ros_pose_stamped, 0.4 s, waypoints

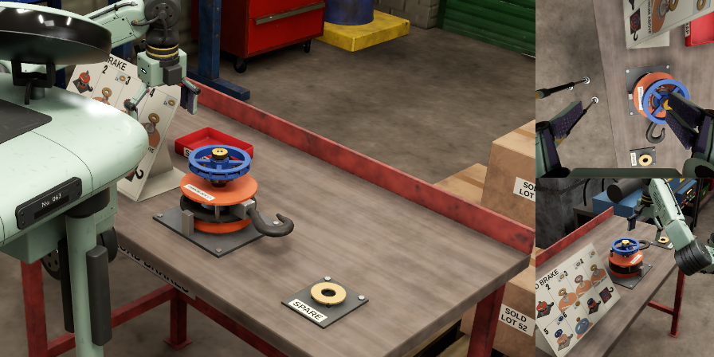R 558 73 270, 9 9 -99, 95 -31 6, 120. Base. Camera -751 -965 1009, 76 45 -46, 53 -84 5
pose: {position: {x: 0.5581, y: 0.0733, z: 0.2699}, orientation: {x: -0.808, y: -0.586, z: -0.062, w: 0.008}}
gripper: {position: 0.1195}
base: {forward: 0.0000, left: 0.0000, turn_left: 0.000}

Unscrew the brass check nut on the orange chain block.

pose: {position: {x: 0.6130, y: 0.0355, z: 0.2482}, orientation: {x: -0.947, y: -0.320, z: -0.029, w: 0.012}}
gripper: {position: 0.0677}
base: {forward: 0.0001, left: -0.0001, turn_left: 0.000}
